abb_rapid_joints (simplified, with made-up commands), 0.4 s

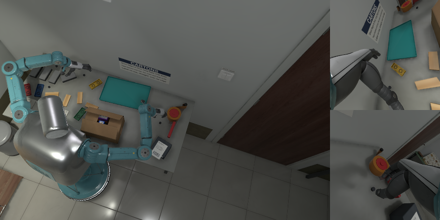R joints 66 59 -49 99 37 -95 77, 567 -438 112, 0 0 -100, 63 -78 0, 40, tips 15 20 124, 22 74 125, 4 74 125. L joints 119 52 -97 103 96 -65 13, 540 199 225, -9 8 -99, -76 63 12, 96, tips 16 37 107, 21 -130 107, 4 -130 108. Torso joints 227. Base. Camera -77 -666 1758, 39 12 -91, 45 -89 8
T_ROB_R: MoveAbsJ [65.7,59.2,-48.8,99.3,37.2,-95.2,77.5], v10, fine, tool0;
T_ROB_R: g_MoveTo 39.6;
T_ROB_R: Set_thumb [15.0,19.6,124.4];
T_ROB_R: Set_index [21.6,74.2,125.3];
T_ROB_R: Set_middle [4.3,74.1,125.4];
T_ROB_L: MoveAbsJ [118.8,51.7,-96.5,103.0,95.7,-65.1,12.6], v10, fine, tool0;
T_ROB_L: g_MoveTo 96.0;
T_ROB_L: Set_thumb [15.6,36.6,106.6];
T_ROB_L: Set_index [21.0,-129.7,107.2];
T_ROB_L: Set_middle [4.0,-130.4,108.1];
Set_torso [226.6];
Set_base [0.0,0.0,0.0];

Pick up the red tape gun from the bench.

T_ROB_R: MoveAbsJ [66.8,56.1,-47.9,84.2,32.6,-96.5,83.1], v200, fine, tool0;
T_ROB_R: g_MoveTo 39.8;
T_ROB_R: Set_thumb [15.2,19.0,124.5];
T_ROB_R: Set_index [21.6,74.4,125.3];
T_ROB_R: Set_middle [4.3,73.8,124.9];
T_ROB_L: Set_thumb [15.5,36.4,106.7];
T_ROB_L: Set_index [21.0,-129.9,107.1];
T_ROB_L: Set_middle [4.1,-130.0,108.8];
Set_base [-0.2,-0.2,0.0];
